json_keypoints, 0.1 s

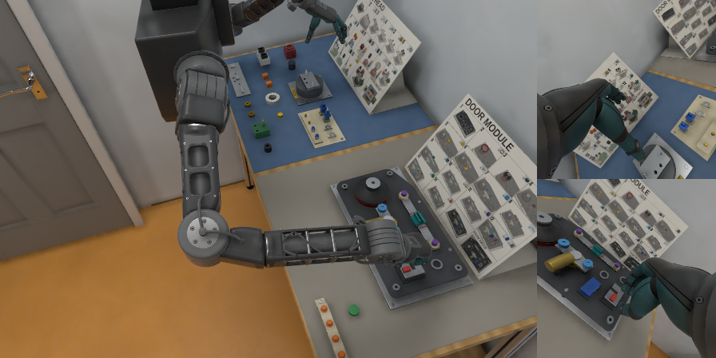R 468 -540 135, 0 -1 -100, 94 33 -1, 21, tips 16 31 122, 23 67 124, 6 67 124, -10 40 64. L 417 252 254, 0 -1 -100, -98 20 -1, 96, tips 15 12 123, 21 -106 124, 4 -106 125, -13 -107 122. Base. Camera 161 -1026 1097, 0 64 -77, 99 -10 -8
{"right": {"points": [468.4, -538.9, 255.1, 448.6, -547.2, 135.2, 487.7, -533.4, 135.0], "thumb": [15.6, 30.8, 122.4], "index": [23.2, 67.3, 124.3], "middle": [6.0, 67.3, 123.6], "ring": [-9.8, 40.0, 64.3]}, "left": {"points": [417.0, 252.7, 374.1, 360.5, 263.3, 253.8, 474.3, 240.4, 254.4], "thumb": [15.0, 12.1, 123.1], "index": [21.0, -105.7, 124.2], "middle": [4.0, -106.3, 125.3], "ring": [-12.5, -106.8, 121.6]}, "base": [0.0, 0.0, 0.000]}

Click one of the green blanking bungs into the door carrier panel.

{"right": {"points": [429.1, -555.9, 246.5, 402.1, -571.4, 126.7, 455.3, -542.4, 126.3], "thumb": [15.2, 18.9, 124.1], "index": [23.6, 74.7, 125.3], "middle": [6.0, 74.5, 125.2], "ring": [-9.9, 40.0, 66.4]}, "left": {"points": [416.8, 252.4, 374.1, 360.4, 263.1, 253.8, 474.1, 240.2, 254.4]}, "base": [-0.1, -0.1, 0.000]}
